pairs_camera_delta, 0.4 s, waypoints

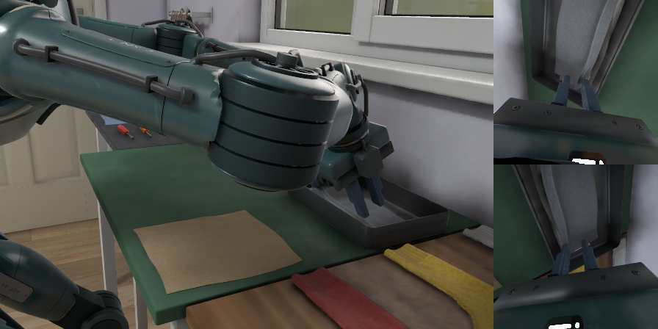R 196 62 700, 38 80 47, 81 -53 25, 23. L 136 20 818, 39 78 49, -81 54 -23, 23. Base. Camera 327, 3 -95 -32

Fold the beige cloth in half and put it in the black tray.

R: position x=-11 y=-34 z=-18 rotation rx=-2.5 ry=-1.8 rz=+5.1 | L: position x=-11 y=-34 z=-17 rotation rx=-2.6 ry=-1.8 rz=+4.4 | base forward=+0 left=+0 turn_left=+0.0
